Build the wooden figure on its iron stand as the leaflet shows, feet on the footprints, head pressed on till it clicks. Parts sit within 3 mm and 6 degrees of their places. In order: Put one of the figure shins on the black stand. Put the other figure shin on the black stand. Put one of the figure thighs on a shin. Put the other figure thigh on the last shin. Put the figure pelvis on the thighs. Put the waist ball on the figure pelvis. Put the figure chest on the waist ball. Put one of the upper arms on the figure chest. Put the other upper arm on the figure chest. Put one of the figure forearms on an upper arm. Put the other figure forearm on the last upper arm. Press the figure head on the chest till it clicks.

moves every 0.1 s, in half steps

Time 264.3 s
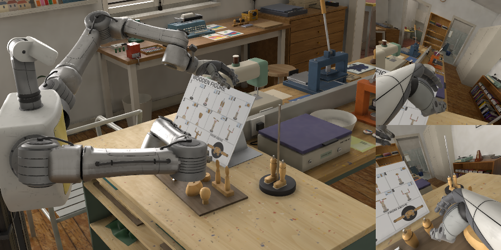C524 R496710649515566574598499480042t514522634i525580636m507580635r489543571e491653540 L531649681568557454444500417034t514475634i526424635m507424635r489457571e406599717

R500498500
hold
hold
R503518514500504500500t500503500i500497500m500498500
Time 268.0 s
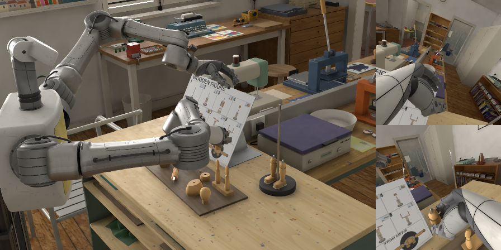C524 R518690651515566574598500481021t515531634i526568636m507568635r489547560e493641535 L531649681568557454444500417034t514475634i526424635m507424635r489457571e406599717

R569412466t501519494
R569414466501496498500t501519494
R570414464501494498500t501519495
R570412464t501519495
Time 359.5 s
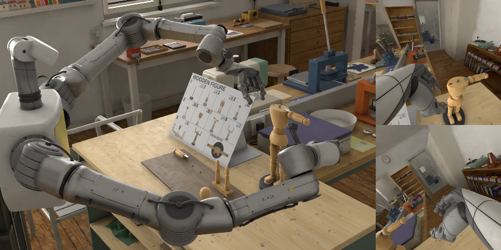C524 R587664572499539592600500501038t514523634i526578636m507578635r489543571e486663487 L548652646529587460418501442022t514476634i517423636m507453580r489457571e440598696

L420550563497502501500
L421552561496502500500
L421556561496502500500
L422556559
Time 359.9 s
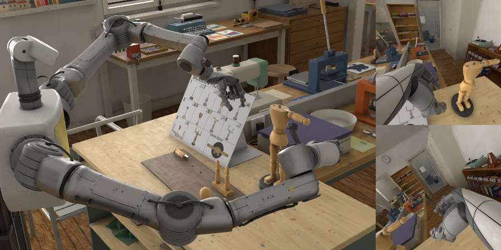C524 R587664572499539592600500501038t514523634i526578636m507578635r489543571e486663488 L532663659530585458418500443022t514476634i517423636m507453580r489457571e425602710

L425558559497502501500
L426556557497504498500e433524543
L426558557e434522536
L424560556497502501500
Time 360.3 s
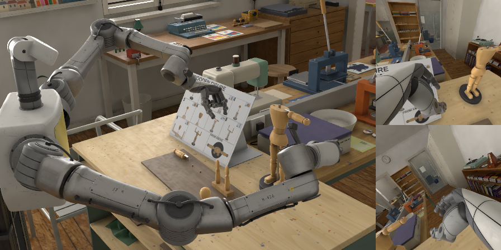C524 R587664572499539592600500501038t514523634i526578636m507578635r489543571e486663488 L517675671530584456417501444022t514476634i517423636m507453580r489457571e409607720

L425562554497502501500
L428562554497502498500
L430564555
L428564554497502501500
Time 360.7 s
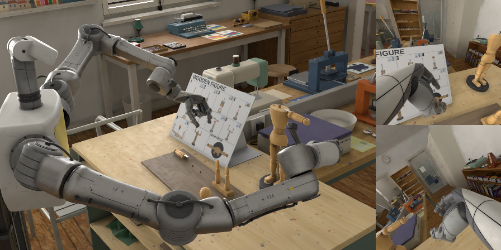C524 R587664572499539592600500501038t514523634i526578636m507578635r489543571e486664488 L502689683531583454416501445022t514476634i517423636m507453580r489457571e394613726

L429564552496502500500
L429566552
L431568553497500498500
L432566551
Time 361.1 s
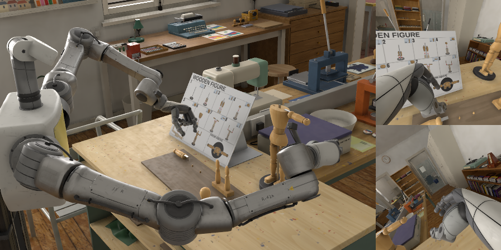C524 R587664572499539592600500501038t514523634i526578636m507578635r489543571e486664488 L487703694532581451416500446022t514476634i517423636m507453580r489457571e381616728

L433564550498502499500
L437560547498502499500
L448550538e498498499
L461536527498500499500e508492498
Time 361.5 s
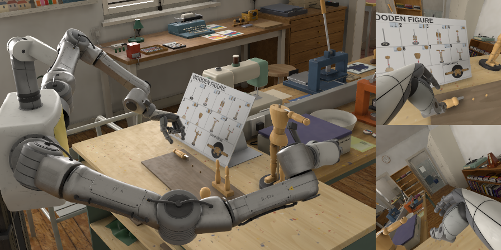C524 R587663572499539592600500501038t514523634i526578636m507578635r489543571e486664488 L475715703532581450415500447022t514476634i517423636m507453580r489457571e375618728

L481516512
hold
hold
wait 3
L500496496
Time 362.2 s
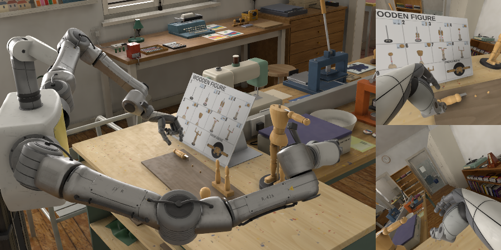C524 R587664572499539592600500501038t514523634i526578636m507578635r489543571e486664488 L474717704532580450415500447022t514476634i517423636m507453580r489457571e376617728

L502496494
hold
hold
hold
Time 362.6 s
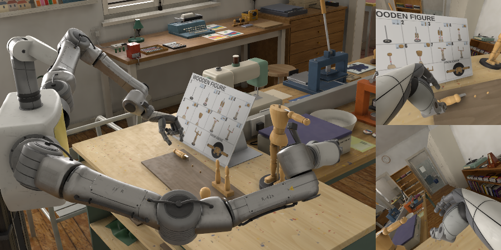C524 R587664572499539592600500501038t514523634i526578636m507578635r489543571e486664488 L474716704532580450415500447022t514476634i517423636m507453580r489457571e376617728

L502508489t500498500i499503500e508516505
L506516483t500497500i500504500e512528508
L506524483t501492499i501508499m500500498r500500498e519530507
L510524480t500499500i500501500m500500501r500500501e527524506
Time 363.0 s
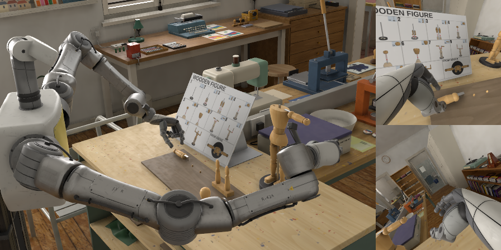C524 R587664572499539592600500501038t514523634i526578636m507578635r489543571e486664488 L475719701531581450415500447016t515472634i517427635m507453579r489457571e377621729

L512528477499500497500m500500501r500500501
L513530475
L512528477
L508524479
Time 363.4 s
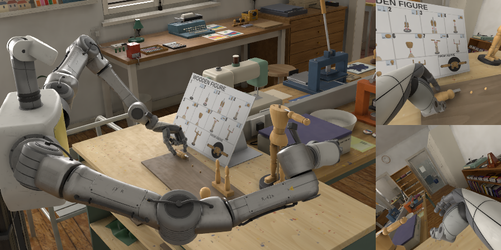C524 R587664572499539592600500501038t514523634i526578636m507578635r489543571e486663488 L478726697532580450415500447018t515473634i516426636m507453580r489457572e384625730

L503512488
hold
hold
Lt500498500i500503500
Lt501496500i500506500
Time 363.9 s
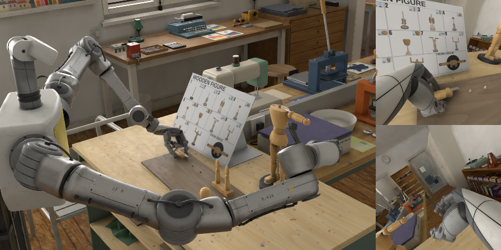C524 R587664572499539592600500501038t514523634i526578636m507578635r489543571e486663488 L479728696532580450415501447017t515473634i516426636m507453580r489457572e387626730

hold
Lt500496501i500506500
Lt500497501i500506500
Lt500496500i500504500
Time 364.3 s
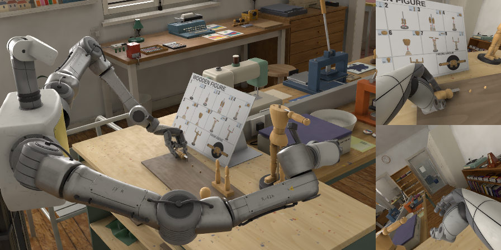C524 R587664572499539592600500501038t514523634i526578636m507578635r489543571e486663488 L479728696532580450415501447010t515469635i516432636m507453580r489457572e387626730

Li501505499
Lt501491497i502509497m500500498r500500498
Lt501487496i502514495m500500496r500500497
Lt501486496r500500497
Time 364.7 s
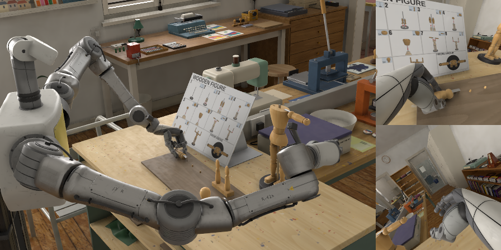C524 R587664572499539592600500501038t514523634i526578636m507578635r489543571e486663488 L479728696532580450415501447009t515468634i517434636m507453578r489457570e387626730

Lt501485496i502514496m500500497r500500497
Lt501485496m500500497r500500497
Lt501485496m500500497r500500497
Lt501485496m500500497r500500497
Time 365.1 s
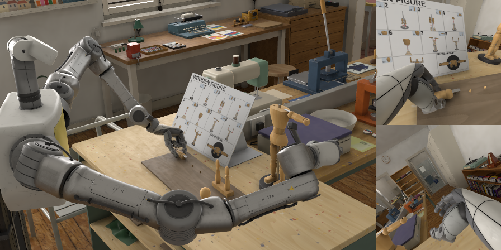C524 R587664572499539592600500501038t514523634i526578636m507578635r489543571e486663488 L479728696532580450415501447008t515468634i517435636m507453574r489456566e387626730

Lt501486496m500500497r500499497
L499492497t501486496m500500497r500499497
L499470497t501486496m500500497r500499497
L507450497t501486496m500500497r500499498
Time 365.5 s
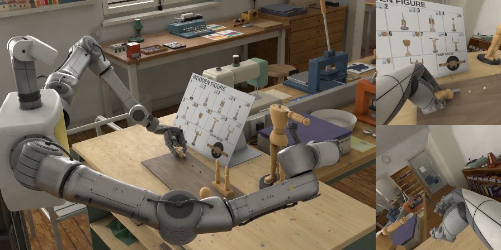C524 R587664572499539592600500501038t514523634i526578636m507578635r489543571e486663488 L479726696532580450415500447008t516468634i517435636m507452571r489455562e385625730

L522440500t501486496m500499497
L540438497t501486496r500498499
L560434498
L573432497500498500500
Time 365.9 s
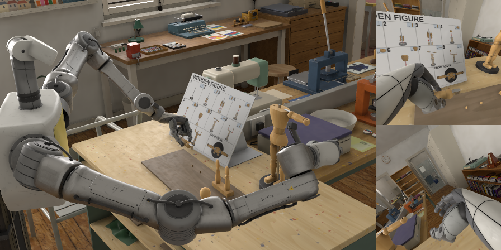C524 R587664572499539592600500501038t514523634i526578636m507578635r489543571e486664488 L487713696532580450415500447009t516468634i517434636m507451568r489453560e385620729

L580430497
L583428496e574446473
L584428494503498499500e577444468
L585428493e571450467
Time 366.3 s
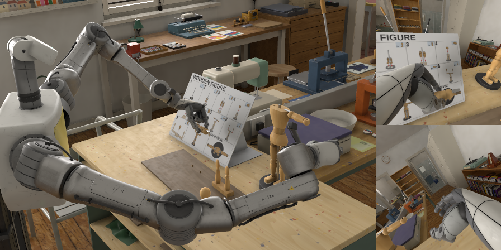C524 R587664572499539592600500501038t514523634i526578636m507578635r489543571e486663488 L505699695533580450416501446009t516468634i517434636m507451568r489453560e397610725

L582428486502498501500
L581426478
L577428468501496498500e567466462
L573428459503496499500e562470461
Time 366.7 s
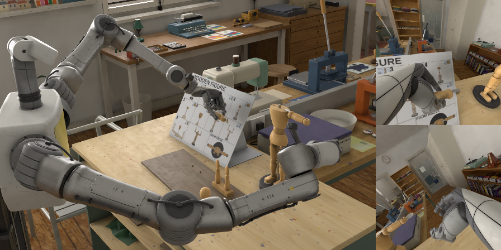C524 R587664572499539592600500501038t514523634i526578636m507578635r489543571e486663488 L522684691533580450417500445009t516468634i517434636m507451568r489453560e410602718

L568428453e561474460
L563430443502496501500e558478461
L560432436e557484463
L557434432502496501500e554490463
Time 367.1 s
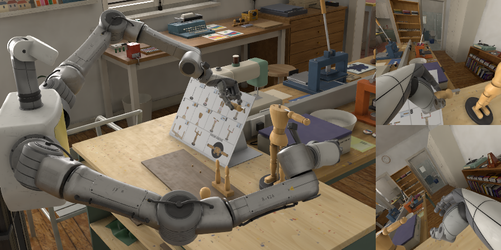C524 R587664572499539592600500501038t514523634i526578636m507578635r489543571e486663488 L537670680534581452418500443009t516468634i517434636m507451568r489453560e420597710

L554434430502496501500e556488457
L552434426502496501500
L548434421503496499500
L544438419503496499500
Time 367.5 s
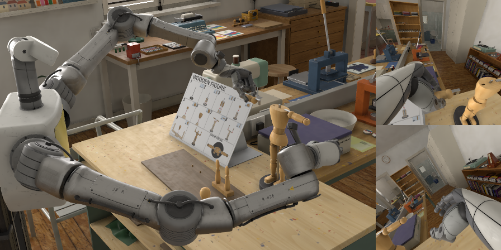C524 R587664572499539592600500501038t514523634i526578636m507578635r489543571e486663487 L549657666534582454419500441009t516468634i517434636m507451568r489453560e430592701

L540446421502496501500
L534460432502496501500
L524488451
L514506471501498498500
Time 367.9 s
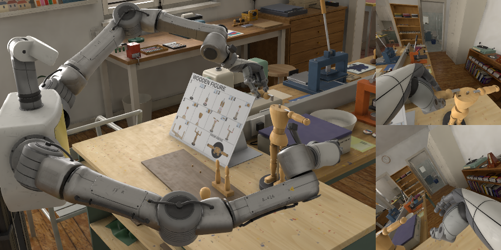C524 R587664571499539592600500501038t514523634i526578636m507578635r489543571e486663487 L557649651534583455421500439009t516468634i517434636m507451568r489453560e439588689

L502510489
hold
hold
hold
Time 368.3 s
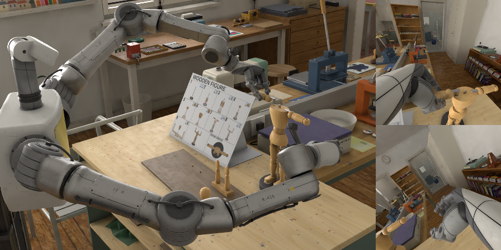C524 R587664572499539592600500501038t514523634i526578636m507578635r489543571e486663487 L557650650535583456421501438009t516468634i517434636m507451568r489453560e440587688

hold
hold
hold
L496500502
hold
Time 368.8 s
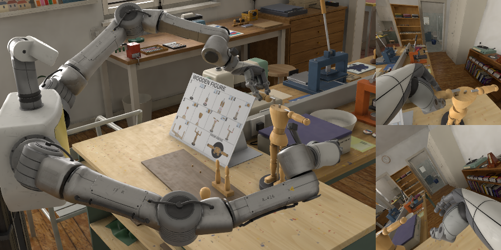C524 R587664572499539592600500501038t514523634i526578636m507578635r489543571e486663487 L557651650535583456421501438009t516468634i517434636m507451568r489453560e440587688

hold
hold
L497500501499498502500
L497504501
L496504500
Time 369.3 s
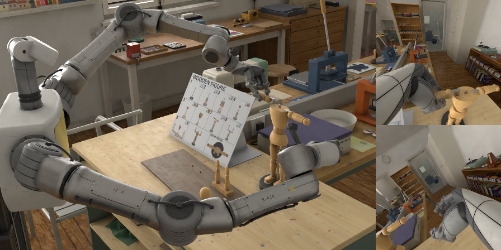C524 R587664572499539592600500501038t514523634i526578636m507578635r489543571e486663487 L557651651535583456422500438009t516468634i517434636m507451568r489453560e440588688

L496504500
L497504498
L498504499503500502500
L498504499505500503500
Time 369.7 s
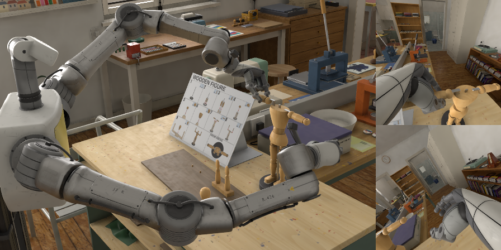C524 R587664572499539592600500501038t514523634i526578636m507578635r489543571e486663487 L557653651534583456422500438009t516468634i517434636m507451568r489453560e441588687

L497502498505500503500
hold
L497498501502500501500
L497498501
